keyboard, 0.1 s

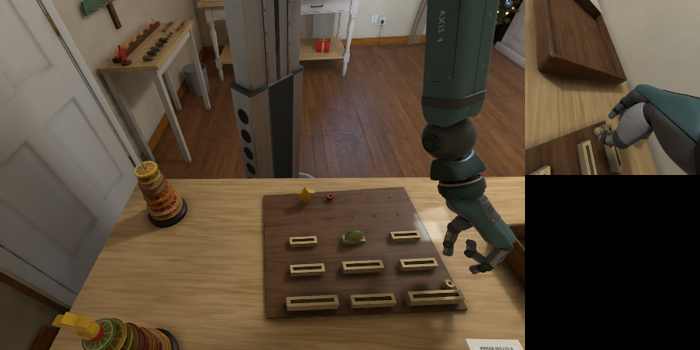R 340 488 232, -13 98 -17, 60 -6 -80, 18, tips 15 24 125, 15 69 126, 7 44 74. Base. Camera 564, -5 71 70, 100 7 0

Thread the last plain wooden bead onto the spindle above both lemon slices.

> d1 f3 k3 q6 j4
